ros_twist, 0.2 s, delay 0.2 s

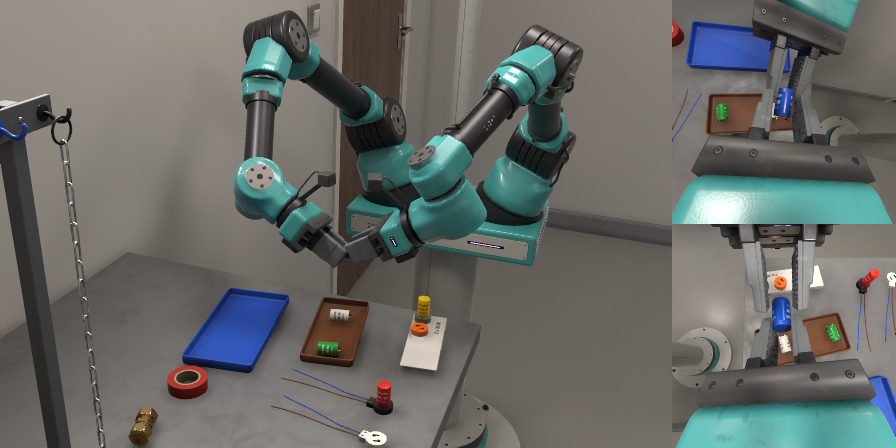R 721 -49 984, 6 85 -53, 98 5 19, 20. L 719 -12 1001, 2 -85 -53, -100 -2 -1, 27. Camera 1857 362 1574, -86 -32 -40, -35 94 2

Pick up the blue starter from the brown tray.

right_twist: {linear: {x: 0.000, y: -0.064, z: 0.011}, angular: {x: -0.01, y: 0.38, z: -0.26}}
right_gripper: {position: 0.000}
left_twist: {linear: {x: 0.000, y: 0.059, z: 0.006}, angular: {x: -0.01, y: -0.36, z: -0.42}}
left_gripper: {position: 0.076}
